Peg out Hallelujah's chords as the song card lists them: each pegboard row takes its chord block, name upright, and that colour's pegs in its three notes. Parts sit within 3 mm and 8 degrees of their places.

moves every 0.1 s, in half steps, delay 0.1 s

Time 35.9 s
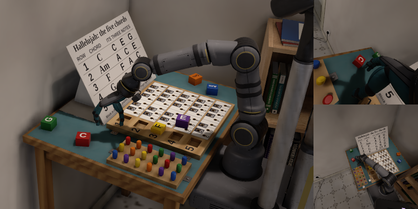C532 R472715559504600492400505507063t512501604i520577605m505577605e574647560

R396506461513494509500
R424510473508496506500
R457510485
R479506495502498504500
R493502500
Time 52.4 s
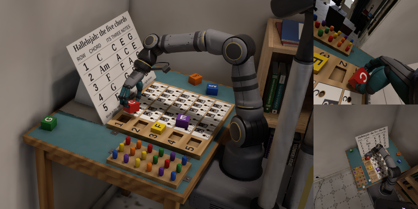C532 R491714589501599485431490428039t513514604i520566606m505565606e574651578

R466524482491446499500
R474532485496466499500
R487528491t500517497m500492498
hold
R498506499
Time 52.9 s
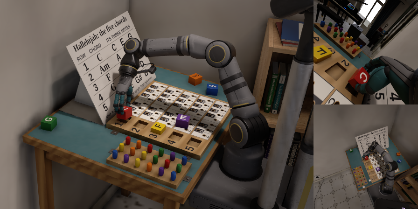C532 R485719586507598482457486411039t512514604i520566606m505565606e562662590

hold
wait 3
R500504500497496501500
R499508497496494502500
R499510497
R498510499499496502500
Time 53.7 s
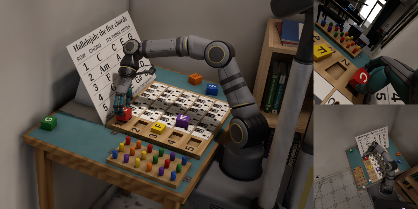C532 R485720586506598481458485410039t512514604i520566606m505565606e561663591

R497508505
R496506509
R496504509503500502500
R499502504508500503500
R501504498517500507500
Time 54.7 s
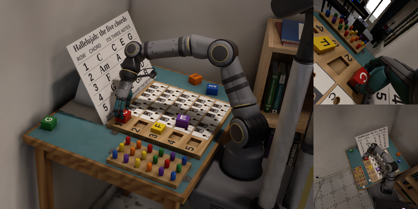C532 R485722586500600495460496409039t512513604i520565606m505565605e564659587

R501516496503500499500
Ri500494499
hold
hold
R501498498t501524495i500493499m500493499
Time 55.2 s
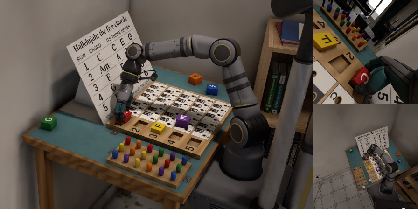C532 R485724586499600499460499409040t512511605i520564605m505564605e565658586

R502490501500500500500t502528493i500491498m500491498
R502482501i500490498m500490498
R501478503m500488497
Ri499488498
R499488502
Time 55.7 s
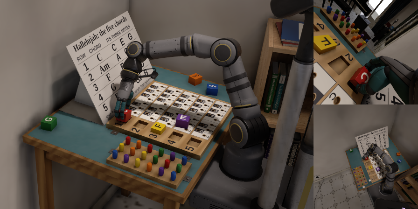C532 R485721586499600499460499409039t511514604i521566605m506566606e565658585

hold
hold
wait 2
Rt504525494
hold
hold
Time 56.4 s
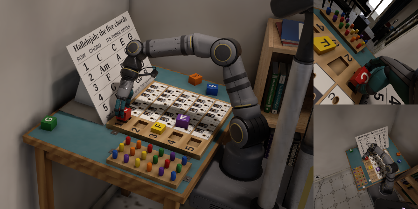C532 R485720586499600499460499409039t511514604i521566605m506565606e565657585

R505482503500506500500
R512466508500514500500
R521462515503534499500
R530470520507554497500
R533482523508570496500
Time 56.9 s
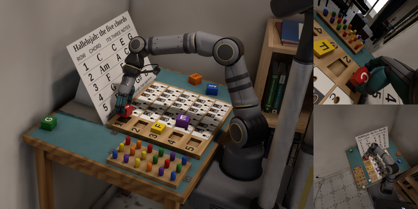C532 R486717587499600500453499412039t512514604i521566605m506565606e568655583

R532488524509578494500
R529494522509580494500
R529496522509580494500
R527498521507580493500
R527500521506580492500
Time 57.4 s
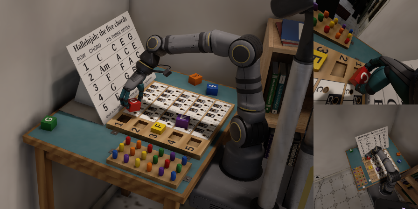C532 R493714591504600505415506447039t512514604i521566605m506565606e578648567

R526502522506580492500
R529506522504580491500
R531512526504580491500t504526493i498488498m499487496
R531520526501576491500
R526532522502556494500
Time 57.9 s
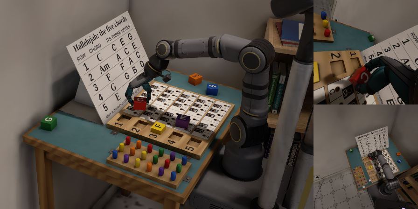C532 R499715595513599504401513501039t512514604i521566605m506565606e583646556

R519540515501534496500
R512534511
hold
hold
R499502502
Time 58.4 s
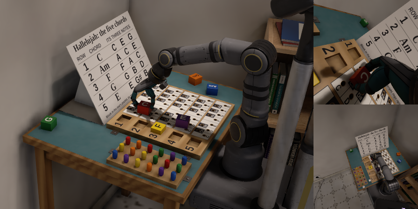C532 R503721598517599500405516526039t514514604i520566605m505565605e583646554

Rt501525494
hold
R500500500
hold
hold
hold
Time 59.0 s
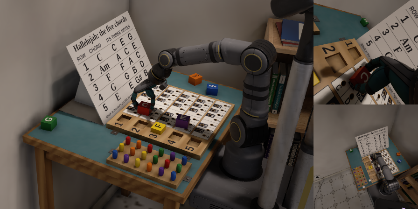C532 R503722598517599500405516526039t513514604i520566605m505565605e583646554

R499502502
R499506502
R499508502t500526493
hold
hold
R500502500
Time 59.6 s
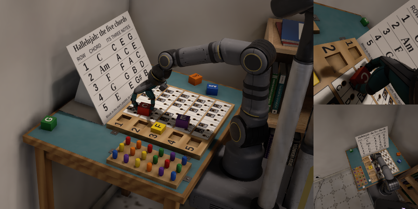C532 R503723598517599500405516526039t512514604i520566605m505565605e583646555

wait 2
Rt501513498i500494500m500493499
R502500501t501500500i500499500m500499500
R502498501t500499500i500501500m500501500
R502496501t500499500i500502500m500501500
R499484502t500499500i500502500m500502500
R499472502501500503500
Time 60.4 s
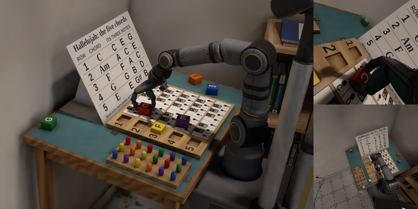C532 R503723598517599500405516526043t512511604i520568605m505567606e583646554

R502454501500500514500t500493500i500506500m500507500
R506444502499502526500t500489500i500510500m500510500
R509450501498502528500t501491500i500508500
R507464500499502523500i500504500
R504482501498500513500
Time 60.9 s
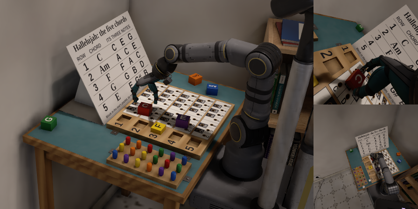C532 R504714598506600500404506527061t512503605i520577606m505576606e587646548

hold
hold
R499500502
R499502502
hold
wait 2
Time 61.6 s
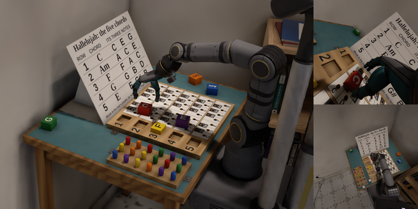C532 R504712598500600500404500527064t513501604i520578606m505578606e588646546

R502516501500502500500
R503534499500504500500t500503500i500499500m500498500
R503546499t500505500i500496500m500496500
R500546500t500505500m500496500
R499536502t500505500i500496500m500495500
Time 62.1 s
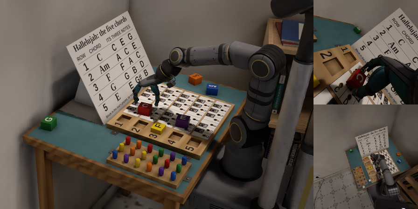C532 R504717598500600500404500528059t513504604i520575606m505575606e588646547

R499524502t500505500i500496500m500495500
Rt500505500i500496500m500495500
Rt500504500i500496500m500495500
Rt500504500i500496500m500495500
Rt500504500i500496500m500494500
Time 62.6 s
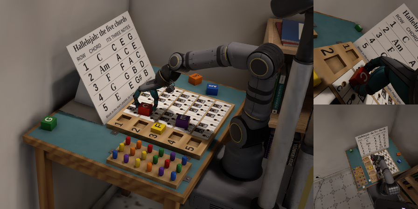C532 R504721598500600500404500528046t513511604i520570606m505568606e587646548

Rt500504500i500495500m500494500
Rt500499500i500495500m500499500
R500494500i500499500m500498499
R500486500t500507499i500498499m500496498
R496470499499496502500t501515498i500496499m500493498e500502486
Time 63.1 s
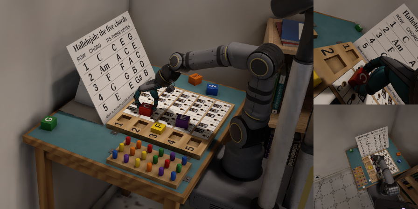C532 R504721598500600500404500528042t513510605i520566606m505565606e587646548

R491460496499488502500t501519497i499493499m500492498
R481460489498468503500
R472470484495446507500i499492499m500491498
R467480480493430507500
R466488482492424509500
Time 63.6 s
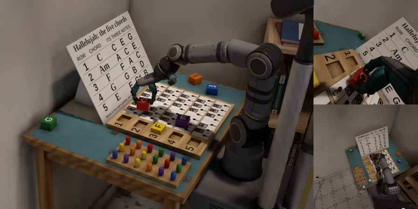C532 R501714596498600498400498509039t513513604i520565605m505564605e587646549

R466494482490422508500
R468498483490422508500
R468500483489420505500
R468500483489420505500
R468502483489422502500
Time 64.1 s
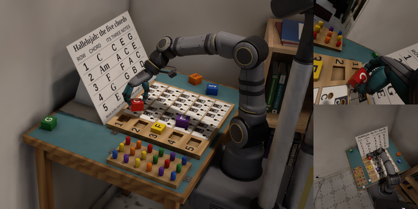C532 R495713592497599490410493456039t513513604i520565605m505564605e580647564

R468504483489422502500
R465508481488422499500
R461514479488424499500
R466524479491442499500
R474532485494462498500
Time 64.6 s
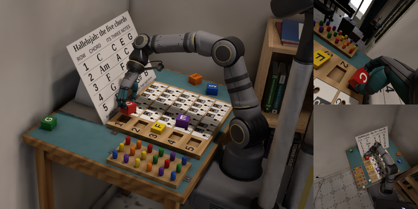C532 R488715588504598483447488416039t513513604i520565605m505564605e566655581

R485526490
R493516495
R497506498499498502500
hold
hold
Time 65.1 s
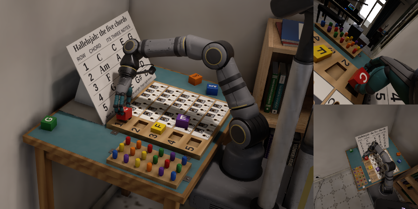C532 R485719586506598481457486411039t513513604i520565605m505564605e559661586

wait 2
R498504499500496500500
R498508496500492500500
R498510496500490500500
R498510499
R498508506
